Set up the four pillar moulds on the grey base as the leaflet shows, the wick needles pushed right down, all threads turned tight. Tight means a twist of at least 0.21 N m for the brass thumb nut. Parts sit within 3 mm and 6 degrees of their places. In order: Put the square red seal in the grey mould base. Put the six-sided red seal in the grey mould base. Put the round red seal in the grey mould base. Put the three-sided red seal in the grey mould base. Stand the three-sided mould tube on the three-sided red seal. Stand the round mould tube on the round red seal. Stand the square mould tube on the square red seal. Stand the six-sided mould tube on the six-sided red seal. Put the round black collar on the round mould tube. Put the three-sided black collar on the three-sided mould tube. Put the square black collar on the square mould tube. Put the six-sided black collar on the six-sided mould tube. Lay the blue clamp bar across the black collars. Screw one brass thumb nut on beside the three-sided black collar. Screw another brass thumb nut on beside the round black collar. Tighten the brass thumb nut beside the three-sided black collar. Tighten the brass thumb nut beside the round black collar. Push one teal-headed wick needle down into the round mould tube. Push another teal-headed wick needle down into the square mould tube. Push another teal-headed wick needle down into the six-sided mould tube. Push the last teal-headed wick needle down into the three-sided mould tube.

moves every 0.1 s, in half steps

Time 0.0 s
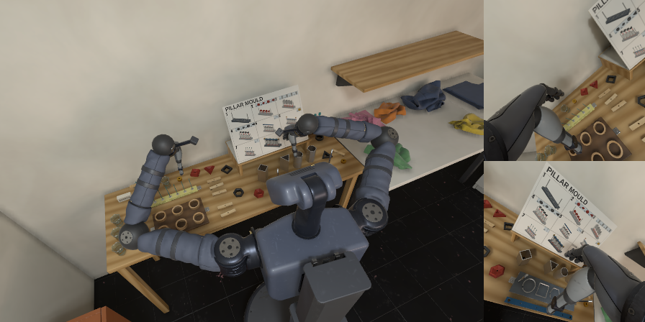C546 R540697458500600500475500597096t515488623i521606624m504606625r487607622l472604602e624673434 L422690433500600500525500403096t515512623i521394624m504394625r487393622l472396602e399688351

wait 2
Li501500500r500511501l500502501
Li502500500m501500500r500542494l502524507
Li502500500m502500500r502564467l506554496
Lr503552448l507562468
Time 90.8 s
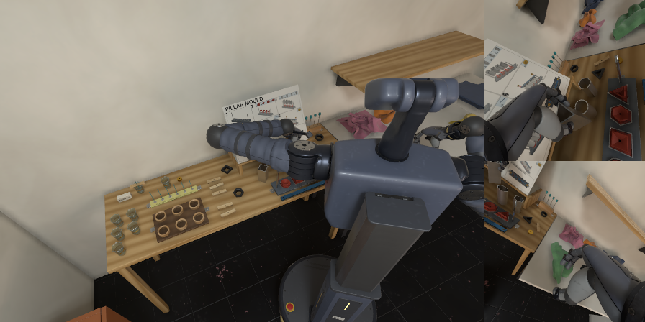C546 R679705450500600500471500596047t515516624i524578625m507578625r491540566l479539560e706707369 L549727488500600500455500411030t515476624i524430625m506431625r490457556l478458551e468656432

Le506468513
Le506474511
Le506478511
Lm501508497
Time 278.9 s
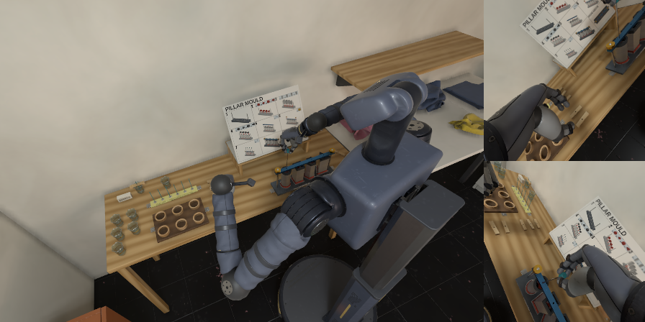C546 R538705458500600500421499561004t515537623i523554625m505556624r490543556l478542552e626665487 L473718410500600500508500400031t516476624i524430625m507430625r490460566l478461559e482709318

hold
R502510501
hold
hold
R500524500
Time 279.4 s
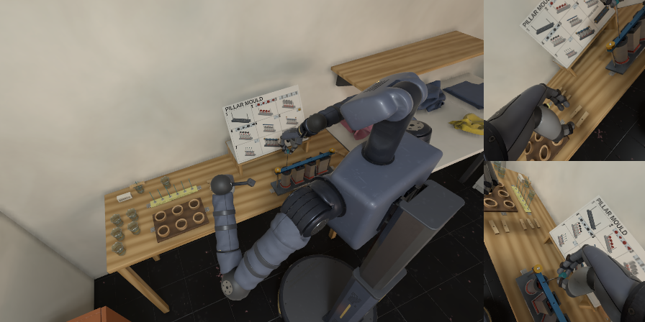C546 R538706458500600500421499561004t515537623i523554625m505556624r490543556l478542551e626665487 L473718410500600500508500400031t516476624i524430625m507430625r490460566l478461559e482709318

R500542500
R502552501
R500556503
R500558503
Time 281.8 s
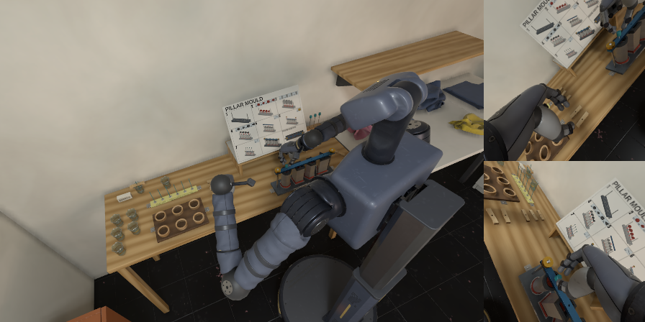C546 R537726458500600500421500562012t514533624i523559625m505561625r490543557l478541551e627675484 L473718410500600500508500400031t516476624i524430625m507430625r490460566l478461559e482709318

Rt501499501r500498507l501498506
Rm501501501r500499504l500499503
Rt501505501i498495500m498494500r500498503l501498503
Rt501509500i498495500
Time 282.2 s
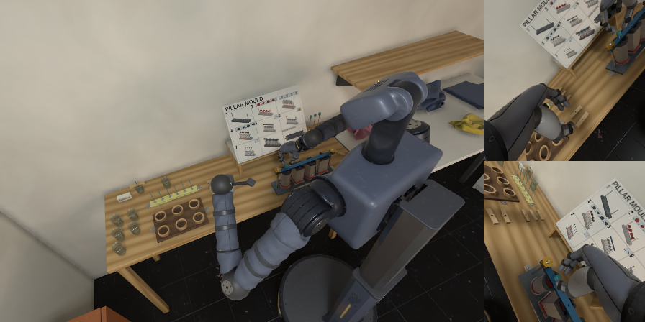C546 R537726459500600500421500562014t515532625i523561625m506561625r490541563l478539557e627675484 L473718410500600500508500400031t516476624i524430625m507430625r490460566l478461559e482709318

Ri498495500m498493499
Ri499494499m500495499
hold
Ri500496499
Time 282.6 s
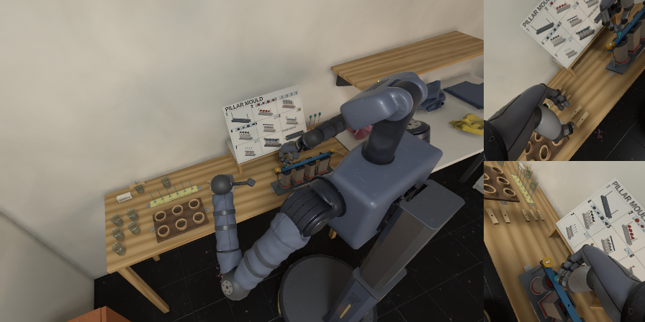C546 R537726459500600500421500562000t516540624i521554625m504553624r490540563l479538557e627675484 L473718410500600500508500400031t516476624i524430625m507430625r490460566l478461559e482709318

hold
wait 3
R500508500498498499500
R500514500
R502514501
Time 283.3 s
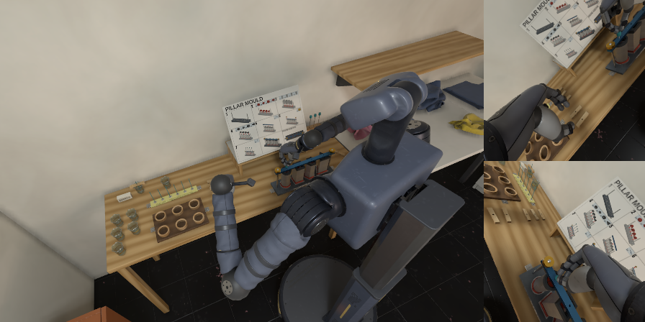C546 R537727458500600500421500561000t516540624i521553624m505552624r490540563l479538557e627676484 L473718410500600500508500400031t516476624i524430625m507430625r490460566l478461559e482709318

R503512500
R503518500t500502499
R503522500t500503498m499503501
Rt500503498m498504502
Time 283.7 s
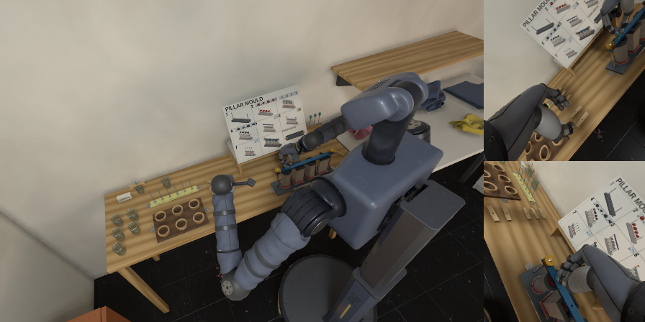C546 R537729458500600500421500561000t516541624i521553624m504551623r490540563l479538557e628677483 L473718410500600500508500400031t516476624i524430625m507430625r490460566l478461559e482709318

Rt500504498m498505503
Rm498506504
R501506498t500501500m500507504
Rt500500501m501507504
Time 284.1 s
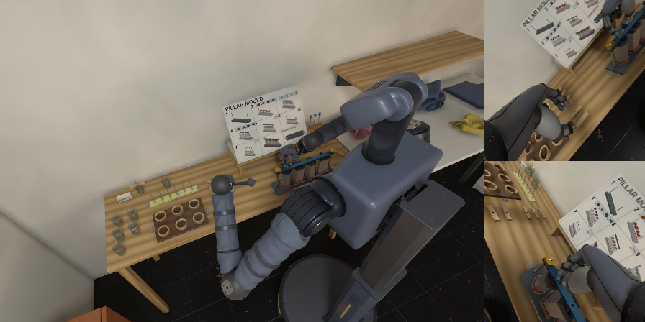C546 R537730458500600500421500561000t515542623i521553624m503552623r490540563l479538557e628677483 L473718410500600500508500400031t516476624i524430625m507430625r490460566l478461559e482709318

R500512500m501507504
R502522501t501500500m502506503
R502522501m502505503
R503522500m501505504
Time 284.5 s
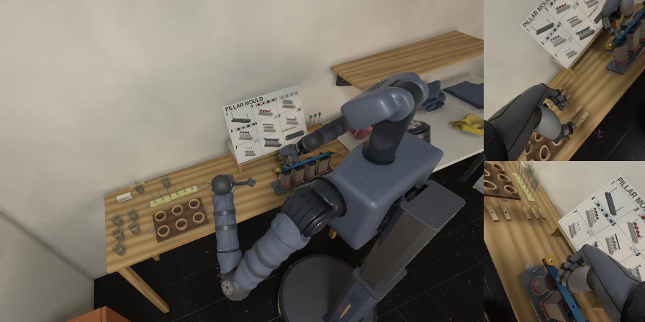C546 R537730459499600501421499561000t516540624i521553624m505552623r490540563l479538557e628678483 L474717410500600500508500400031t516476624i524430625m507430625r490460566l478461559e482709318

Rt500502500m499505504
Rt500503500i500498500m498505504
R504520498t500505500
Ri500499500m498506504
Rt502506499m498506504
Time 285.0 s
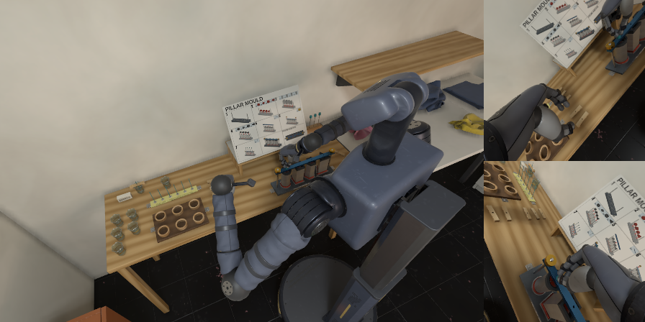C546 R537730458499600501421499561000t514541624i521552625m504551623r490540563l479538557e628678483 L474718410500600500508500400031t516476624i524430625m507430625r490460566l478461559e482709318

R504510501e500496503
R503492503
R500486503t501498499m501500501
Rm502498499
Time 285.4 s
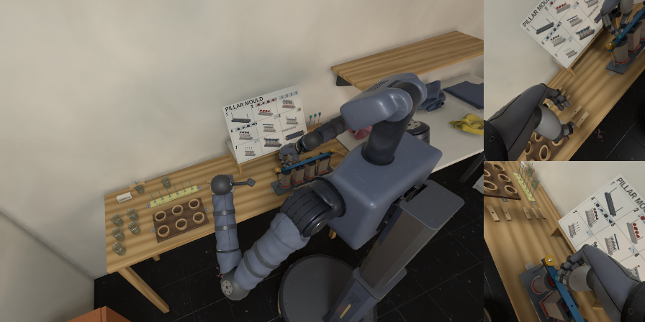C546 R537729459500600500421500561000t515543624i521554625m503556626r490540563l479538557e627676484 L473718410500600500508500400031t516476624i524430625m507430625r490460566l478461559e482709318

R501496498
hold
Rt500498501i500501500m500501500r500500502l500501502
R500492500t500489501i502508500m502513501l500500501
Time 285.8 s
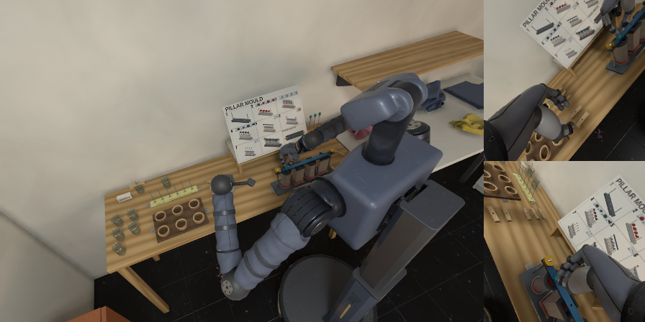C546 R537728459500600500421500561000t515540624i521552625m505552624r490540564l479538558e627676484 L473718410500600500508500400031t516476624i524430625m507430625r490460566l478461559e482709318

R500478500t500488501i503514501m502514502l500500501
R500476500t500490500m501511501r500501501l500500501
R500486500
hold
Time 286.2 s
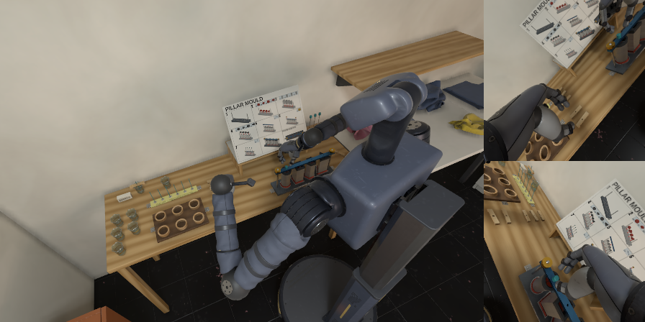C546 R537724459500600500421500561023t515528624i524566626m506566625r490540566l478539559e627674484 L473718410500600500508500400031t516476624i524430625m507430625r490460566l478461559e482709318

R500498500
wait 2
Rt500501500i499500500
Rt501513499i498494500m498493500
hold
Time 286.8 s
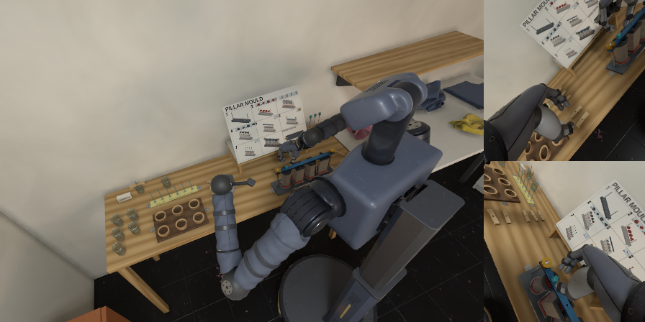C546 R537724459500600500421500561020t515530624i523565626m505565625r490540566l478539560e627674484 L473718410500600500508500400031t516476624i524430625m507430625r490460566l478461559e482709318

Rt501511500i498494500m498493500
Ri499493499m500492498
Rt500502500i499492499m500493498
Ri499493499
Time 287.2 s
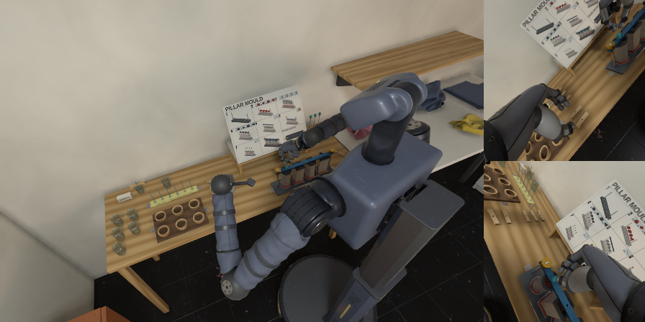C546 R537724459500600500421500561000t516541624i521556625m504554624r490540566l478539560e627674484 L473718410500600500508500400031t516476624i524430625m507430625r490460566l478461559e482709318

hold
Ri500498499
hold
hold
R501514496
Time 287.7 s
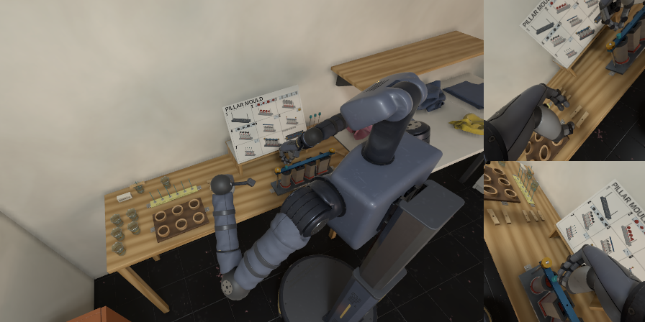C546 R537724459500600500421500561000t516541624i521553624m504553623r490540566l478539560e627674484 L473718410500600500508500400031t516476624i524430625m507430625r490460566l478461559e482709318

R501526493
R501526496
R501520498
R500516503
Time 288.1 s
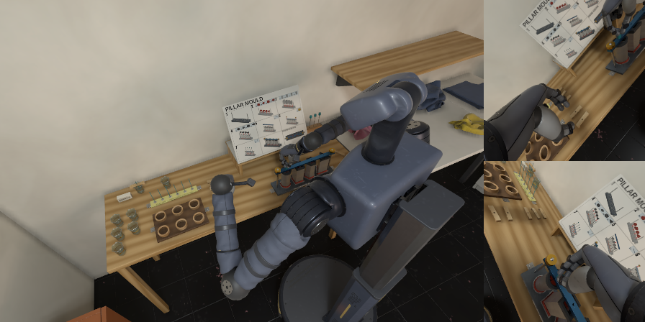C546 R537730458500600500421501561000t516541624i521553624m504552623r490540566l478539560e627677483 L473718410500600500508500400031t516476624i524430625m507430625r490460566l478461559e482709318

R501512506
hold
Rm500502502
Rm501503503
hold
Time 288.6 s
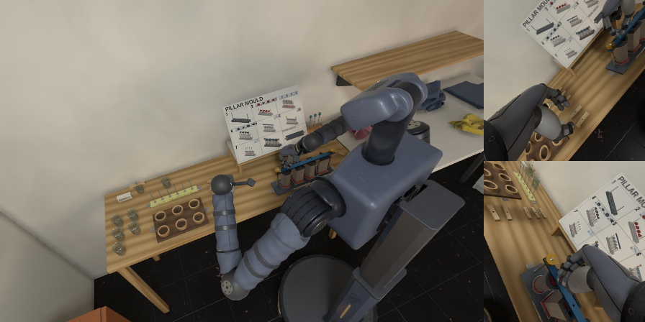C546 R537730458500600500421500561000t516540624i521553624m504551623r490540566l478539560e628678483 L473718410500600500508500400031t516476624i524430625m507430625r490460566l478461559e482709318

R502504501m501505504
R502510501500500500500m500506504
R502518501m498508504
R502524501m498510505e500504497
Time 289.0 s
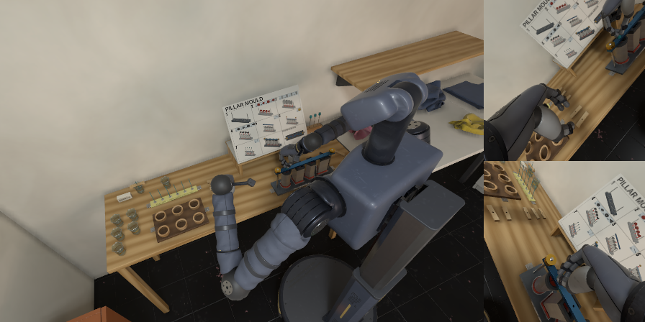C546 R537730459499600501421499561000t516540624i521553624m505550622r490540566l478539560e628678483 L474718410500600500508500400031t516476624i524430625m507430625r490460566l478461559e482709318

R502528501t500502500m497512506
R502528501t500503500m497512506
Rt500505499
R503528503t500506499m499512506
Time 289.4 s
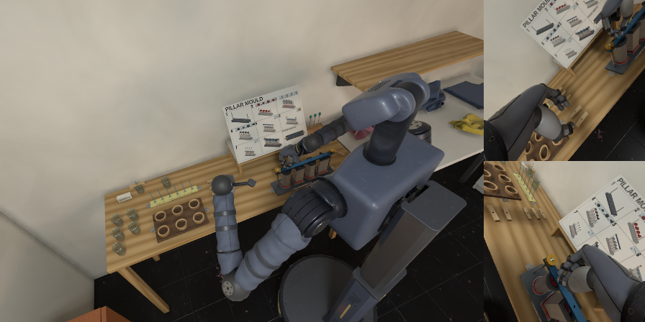C546 R537731458499600501420499561000t515541624i521553624m503550621r490540566l478539560e627677483 L474718410500600500508500400031t516476624i524430625m507430625r490460566l478461559e482709318

Rt501506498m501512506
hold
hold
R508504512498504499500t499500500m500501502
R521482525498506499500t500500501i500499500m500500501
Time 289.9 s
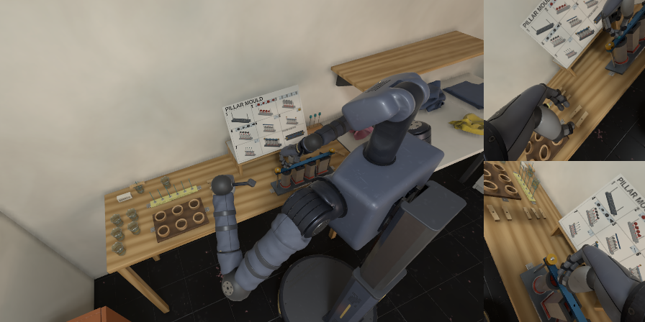C546 R538730458499600501421499561000t516542624i521554625m505553622r490540566l478539560e628677483 L474718410500600500508500400031t516476624i524430625m507430625r490460566l478461559e482709318

R544472554498512499500t500499500i500501500m500499499
R568466575500518500500t500495500i500502500m500502499e583458504
R582466583500520500500t500487500i500509500m500514502
R583468584500520500500i501511500m501513503
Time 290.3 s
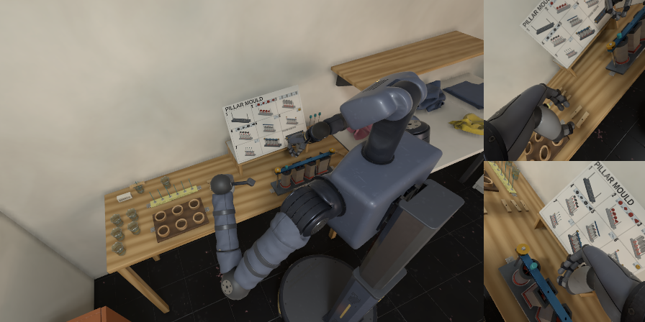C546 R550724473500600500429500570005t516537624i521557625m505556622r490540566l478539560e644670484 L474717410500600500508500400031t516476624i524430625m507430625r490460566l478461559e482709318

R578474591500522500500t499490500i502509500
R573478594500522500500m501503501
R571484600500520500500
R568488603500520500500m501501501e558470477
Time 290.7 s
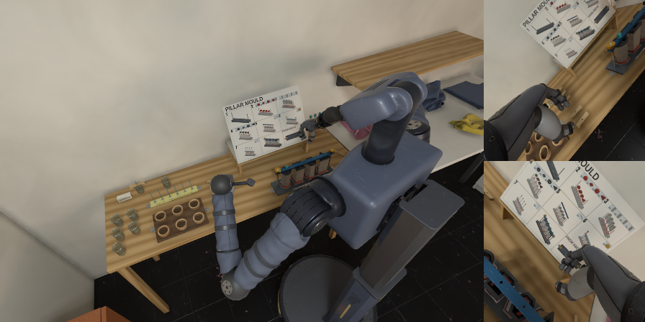C546 R567719493500600500441500580023t515527624i523566625m506565625r490540566l478539560e663663478 L473718410500600500508500400031t516476624i524430625m507430625r490460566l478461559e482709318

R563492606500520500500e541476482
R556496608500518500500e526480488
R552502610500518500500
R549506613501518498500
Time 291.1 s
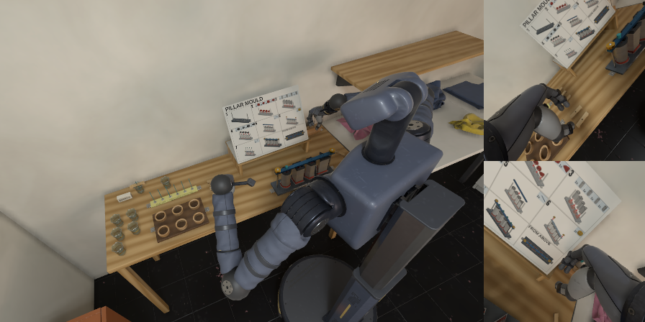C546 R579718517499600499453500588024t515527624i523566625m507566625r490540566l478539560e669658475 L473718410500600500508500400031t516476624i524430625m507430625r490460566l478461559e482709318

R546510614501518498500
R543510614502516501500
R543512614502516501500
R542514613501516498500
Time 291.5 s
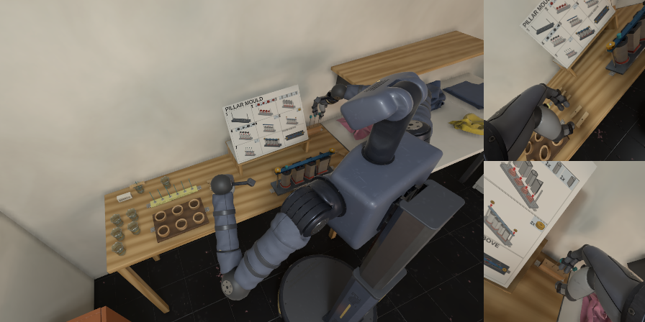C546 R589720542499600499464500593024t515527624i523566625m507566625r490540566l478539560e667660477 L473718410500600500508500400031t516476624i524430625m507430625r490460566l478461559e482709318

R539516610501516498500
R535520602500516500500
R524534569502510501500e460514517
R512544533503504500500e474514510
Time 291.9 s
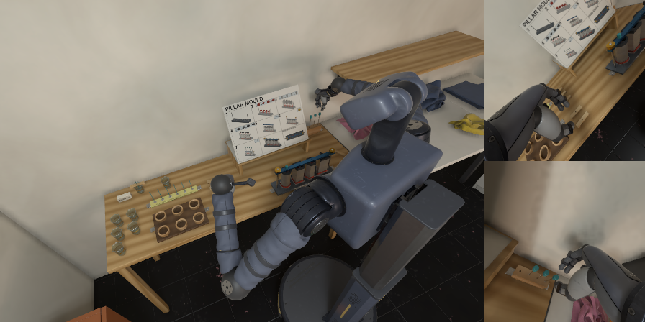C546 R597725563499600499474501597024t515527624i523566625m507566626r490540566l478539560e658662481 L473718410500600500508500400031t516476624i524430625m507430625r490460566l478461559e482709318

R504532511e486510504
R500514503
hold
hold
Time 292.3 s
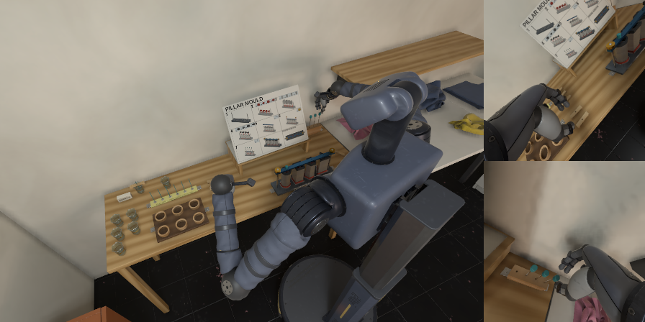C546 R597730564500600500474500597024t515527624i523566625m507566625r490540566l478539560e656664481 L473718410500600500508500400031t516476624i524430625m507430625r490460566l478461559e482709318

hold
hold
R500514497
R500526497
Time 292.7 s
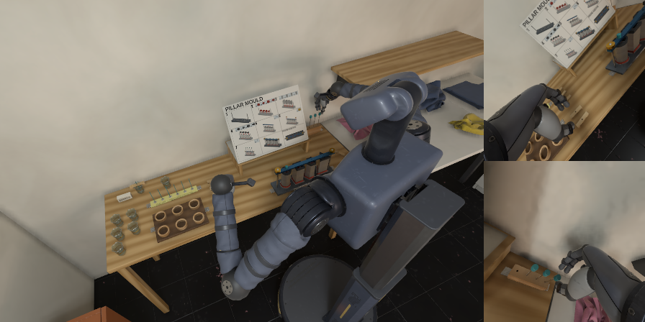C546 R597732564500600500474500597024t515527624i523566625m507566625r490540566l478539560e656664481 L473718410500600500508500400031t516476624i524430625m507430625r490460566l478461559e482709318

R500530497
R500522500500502500500
R500514500
R500506500
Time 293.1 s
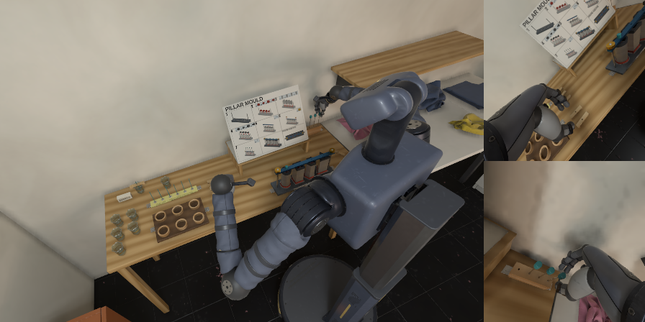C546 R597736564500600500475500597024t515527624i523566625m507566625r490540566l478539560e654666481 L473718410500600500508500400031t516476624i524430625m507430625r490460566l478461559e482709318

R500502500
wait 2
Rt500505500i500497500m500494499
R501500498m500494499
Ri500497500m500495500
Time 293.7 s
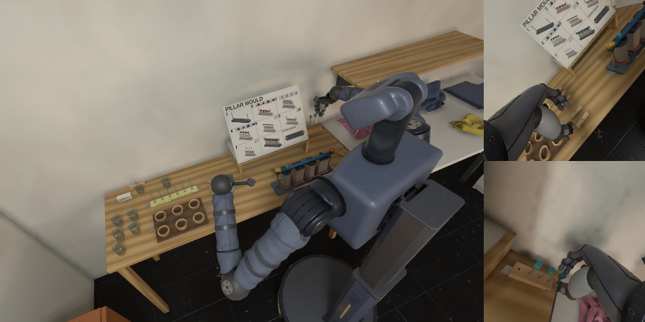C546 R597736564500600500475500597018t515530624i523564625m507562625r490540566l478539560e654666481 L473718410500600500508500400031t516476624i524430625m507430625r490460566l478461559e482709318

Rt500504500i500497500m500496500
Rt500504500i500497500m500496500
Ri500496500m500495500
Rt500504500i500496500m500495500
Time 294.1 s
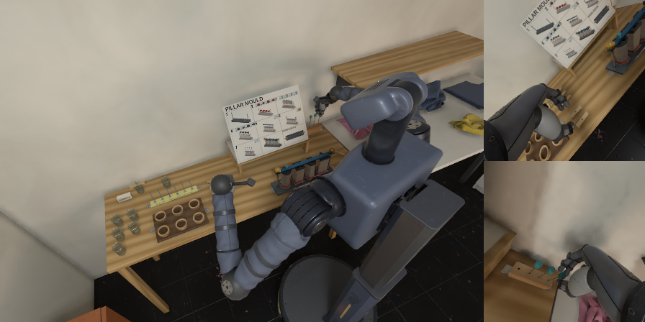C546 R597736564500600500475500597010t515534624i523560625m507558625r490540566l478539560e655666481 L473718410500600500508500400031t516476624i524430625m507430625r490460566l478461559e482709318

Rt500499500i500496500m500501500
Ri500496501
Ri500496500
Rt500504499i500500499m500498499
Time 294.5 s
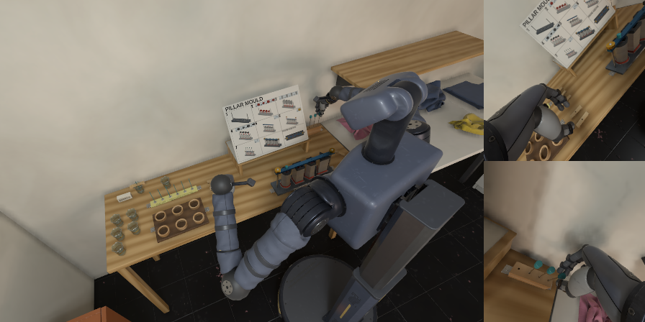C546 R597736564500600500475500597010t515533625i524556626m507558625r490540566l478539560e655666481 L473718410500600500508500400031t516476624i524430625m507430625r490460566l478461559e482709318

R500494500t501508498i499499498m499496499r500500498l501501498
R500466500t501506499i500500499r500500497
R500434497500498500500l501500497
R498422490t500504499i500498500r500500497l500500498
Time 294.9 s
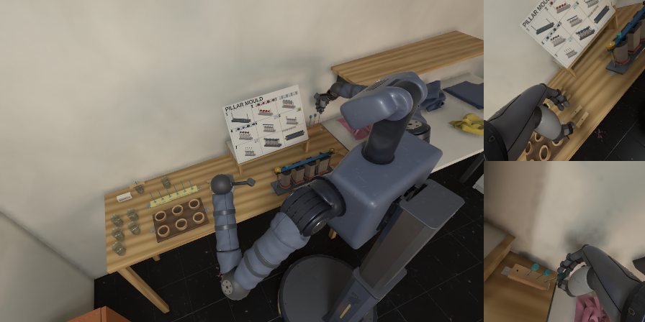C546 R597729564500600500475500597007t516535624i524557625m506557625r490540563l479539557e656664481 L473718410500600500508500400031t516476624i524430625m507430625r490460566l478461559e482709318

R497426485500496500500t499505499m500496499r500500497l500500498
R497454487l500501498
Ri499497499m500496498r500501498l500501498
R499500502t500506498l500501498
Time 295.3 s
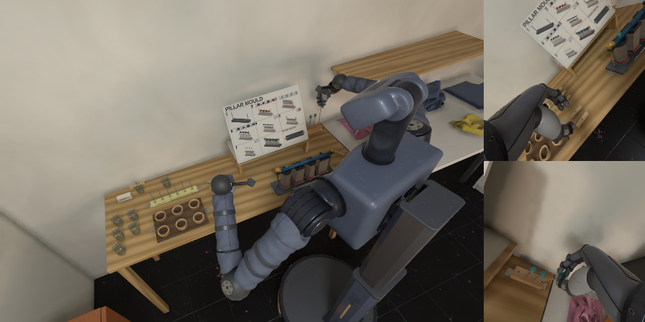C546 R597719561500600500473500596007t515535625i524556625m506557626r490541560l479540555e660660480 L473718410500600500508500400031t516476624i524430625m507430625r490460566l478461559e482709318

Rm500496498r499501498
Rt500507498i500498499
R498498499l500500499
Rr500501499e500520497
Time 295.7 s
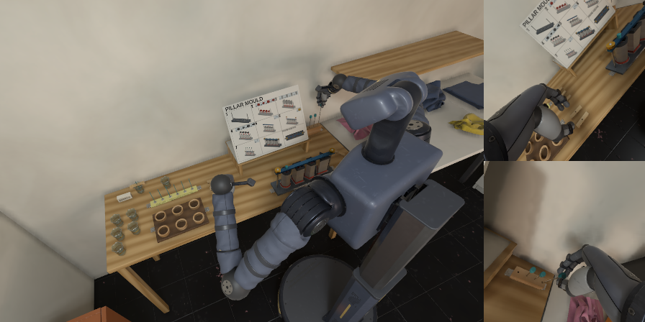C546 R597719562500600500473500596006t515535624i524556625m506557625r490541559l478541553e659660480 L473718410500600500508500400031t516476624i524430625m507430625r490460566l478461559e482709318

Rm500495498e499534494
Re498536493
Re495534493
Rr500500499e494538492
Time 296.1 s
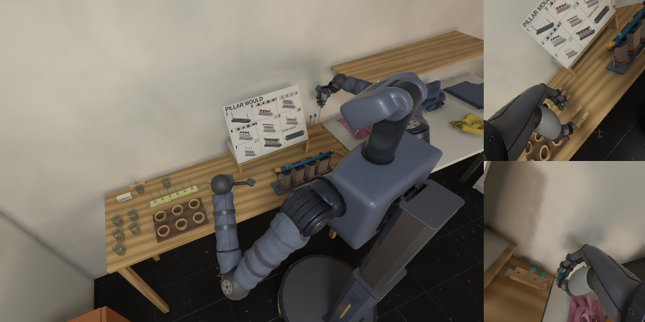C546 R597719562500600500473500596006t515535624i524556625m506557625r490542558l478541553e659668479 L473718410500600500508500400031t516476624i524430625m507430625r490460566l478461559e482709318

Re492536494
Rt499508498l500501499e491536492
Re488536493
Rr500501499e485536493
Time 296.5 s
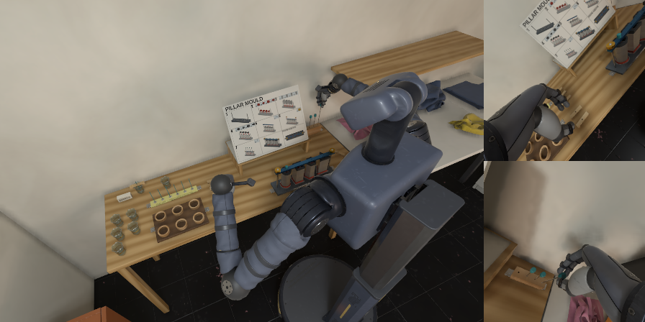C546 R597719562500600500473500596006t515535624i524556625m506557626r490542557l478541552e657676478 L473718410500600500508500400031t516476624i524430625m507430625r490460566l478461559e482709318

Re484538492
Re481538492
hold
hold
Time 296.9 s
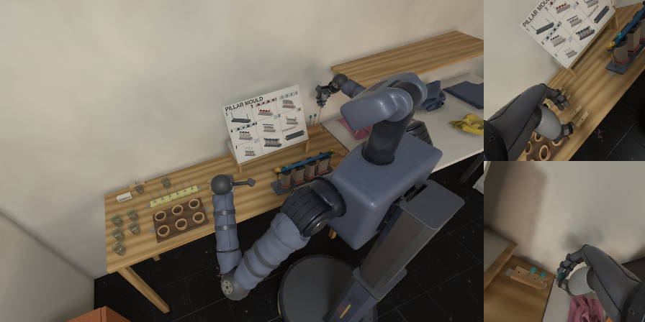C546 R597719562500600500473500596006t515536625i524556625m506557626r490543557l478542552e654683476 L473718410500600500508500400031t516476624i524430625m507430625r490460566l478461559e482709318

hold
R491488464500490500500
R482474425500480500500
R478466401500474500500
